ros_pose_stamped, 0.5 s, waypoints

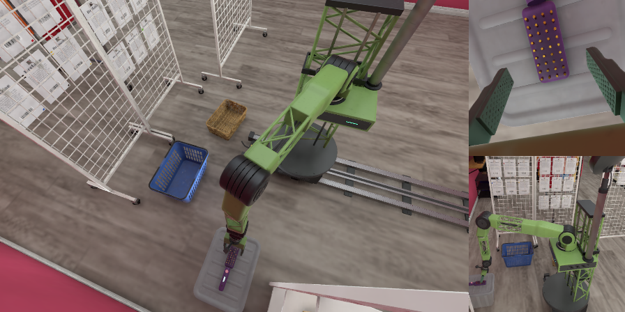R 851 -234 331, 35 0 -94, -1 -100 0, 87. Camera 971 -133 1636, -46 -20 -87, -34 94 -4
pose: {position: {x: 0.8508, y: -0.2338, z: 0.3313}, orientation: {x: 0.984, y: -0.004, z: 0.178, w: 0.001}}
gripper: {position: 0.0870}

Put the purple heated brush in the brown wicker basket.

pose: {position: {x: 0.9094, y: -0.2344, z: 0.2771}, orientation: {x: 0.984, y: -0.003, z: 0.177, w: 0.000}}
gripper: {position: 0.0740}
